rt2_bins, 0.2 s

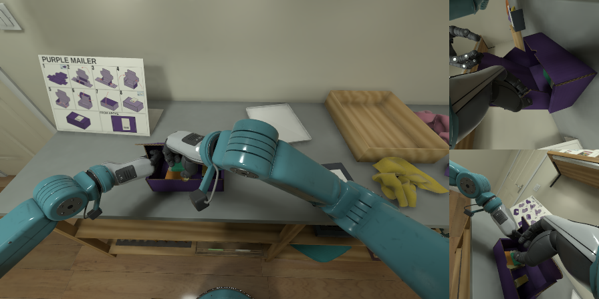R 396 105 1010, 11 31 -94, 67 68 30, 22, tips 15 28 124, 21 65 125, 4 65 125. L 491 222 931, 88 4 -47, -11 99 -11, 0, tips 15 -40 124, 21 -53 124, 4 -54 125. Base. Head 0 49. Camera 149 0 1353, 66 0 -75, 0 -100 0

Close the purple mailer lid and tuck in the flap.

0 131 140 137 146 132 110 196 128 128 128 128 128 128 128 128 128 128 128 128 128 128 128 255 128 128 128 128 128 128 128 128 128 128 128 128 128 128
